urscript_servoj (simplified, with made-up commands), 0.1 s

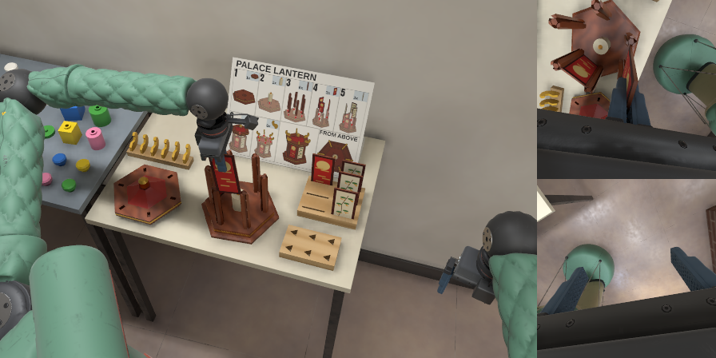R joints 15 113 6 118 119 -97 28, 510 -537 340, 0 0 -100, 0 -100 0, 110. L joints 108 42 -82 120 111 -96 9, 602 81 280, 1 -7 -100, -95 -32 1, 3. Torso joints 468. Base. Camera -48 -439 1236, 54 33 -78, 50 -87 -2
right: servoj([0.2544, 1.9647, 0.1036, 2.0632, 2.0838, -1.6937, 0.4952])
right: rq_move(0)
left: servoj([1.8774, 0.7301, -1.4370, 2.0868, 1.9354, -1.6673, 0.1543])
left: rq_move(248)
set_torso([0.468])
set_base([0.000, 0.000, 0.0000])

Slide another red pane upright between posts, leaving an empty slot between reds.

right: servoj([0.2545, 1.9653, 0.1042, 2.0627, 2.0846, -1.6942, 0.4951])
left: servoj([1.8824, 0.7234, -1.4452, 2.0856, 1.9337, -1.6740, 0.1575])
left: rq_move(255)
set_base([0.000, 0.000, -0.0002])
